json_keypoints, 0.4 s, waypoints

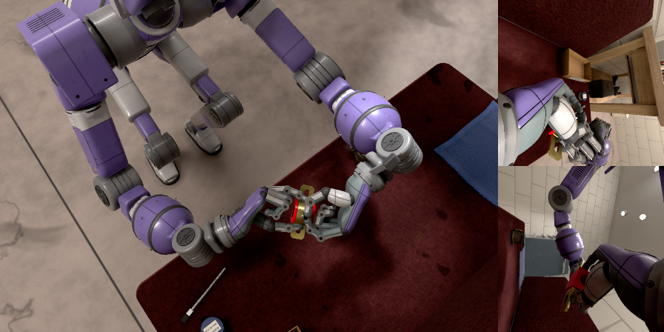R 644 0 167, 73 66 -14, -48 65 58, 24, tips 16 21 124, 16 75 125, 6 45 63, -10 43 56. L 664 -14 201, -55 -83 -5, -68 41 60, 0, tips 21 -36 106, 19 -53 108, 7 -45 62, -10 -44 55. Camera 859 -232 986, -39 24 -89, 61 79 -6
{"right": {"points": [556.0, -79.4, 183.9, 654.8, -14.0, 154.6, 633.5, 14.7, 180.4], "thumb": [15.5, 20.8, 124.4], "index": [15.9, 75.2, 125.2], "middle": [6.1, 44.6, 62.8], "ring": [-9.8, 43.3, 55.9]}, "left": {"points": [730.1, 86.3, 207.5, 657.3, -9.6, 207.2, 671.0, -17.9, 195.2], "thumb": [20.6, -36.2, 106.1], "index": [19.1, -52.6, 107.6], "middle": [6.7, -45.0, 62.3], "ring": [-10.0, -43.5, 55.3]}}

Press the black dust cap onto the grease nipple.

{"right": {"points": [555.8, -79.5, 184.1, 651.0, -9.1, 159.3, 637.0, 9.7, 176.2], "thumb": [16.1, 38.9, 120.3], "index": [17.1, 58.9, 122.4], "middle": [6.1, 44.6, 62.7]}, "left": {"points": [729.7, 84.4, 205.2, 656.7, -11.5, 205.1, 670.6, -19.9, 192.9], "thumb": [19.6, -44.2, 102.1], "index": [20.5, -44.6, 102.6]}}
